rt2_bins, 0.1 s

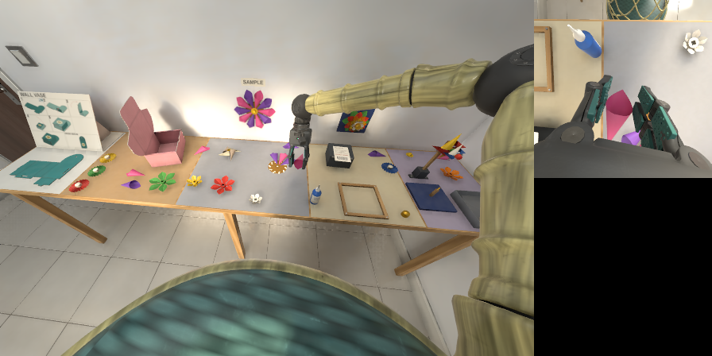R 715 27 911, -27 -8 -96, 10 99 -11, 45. Base. Camera 127 19 1449, 65 16 -75, 25 -97 0

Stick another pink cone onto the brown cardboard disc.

0 126 138 121 137 133 152 158 128 128 128
